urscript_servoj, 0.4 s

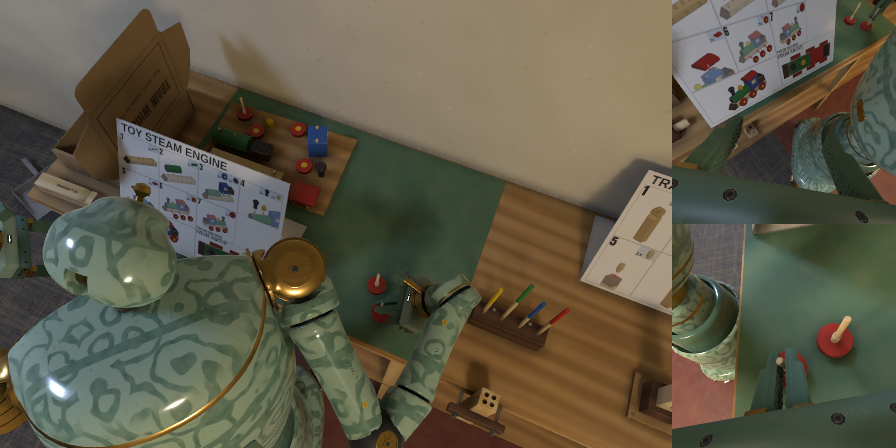R joints -55 -1 77 127 -120 125 -141, 52 -408 57, 41 48 -78, 77 -64 0, 5. L joints 78 69 -57 134 -86 76 -56, 369 143 218, -5 -71 -70, -100 7 0, 84. Torso joints 240. Base. Camera -233 -185 1131, 42 -18 -89, -40 -91 -1
servoj([-0.9658, -0.0156, 1.3474, 2.2208, -2.0997, 2.1745, -2.4556]) # right
rq_move(243) # right
servoj([1.3569, 1.2127, -0.9862, 2.3401, -1.4991, 1.3312, -0.9803]) # left
rq_move(60) # left
set_torso([0.240])
set_base([0.000, 0.000, 0.0000])

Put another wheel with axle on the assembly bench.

servoj([-0.9596, -0.0158, 1.3293, 2.2120, -2.1090, 2.1607, -2.4567]) # right
rq_move(185) # right
